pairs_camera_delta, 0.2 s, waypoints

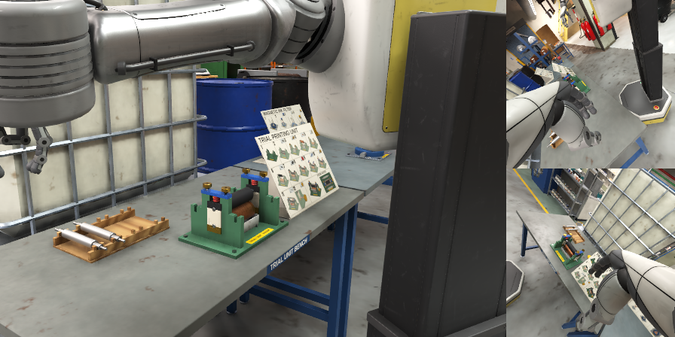R 484 -291 1260, -2 96 26, -99 -6 14, 89, tips 10 -1 134, 26 103 136, 7 105 135, -11 43 72. L -368 -3 662, 2 97 24, -69 19 -70, 34, tips 15 -26 134, 26 -76 136, 7 -76 135, -11 -43 71. Base. Camera 539, 2 -97 -26

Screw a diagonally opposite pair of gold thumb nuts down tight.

R: position x=-50 y=+18 z=+5 rotation rx=+0.0 ry=-0.1 rz=+0.0 grip=-16 thumb thumb_x=+1 thumb_y=+9 thumb_z=+0 index index_x=+0 index_y=-10 index_z=+0 middle middle_x=+0 middle_y=-11 middle_z=+0 ring ring_x=+0 ring_y=+0 ring_z=-1 | L: position x=+10 y=+17 z=+15 rotation rx=-8.2 ry=-5.2 rz=-6.8 grip=+1 thumb thumb_x=+0 thumb_y=+0 thumb_z=+0 index index_x=+0 index_y=+0 index_z=+0 middle middle_x=+0 middle_y=+0 middle_z=+0 ring ring_x=+0 ring_y=+0 ring_z=+0 | base forward=+0 left=+0 turn_left=+0.0
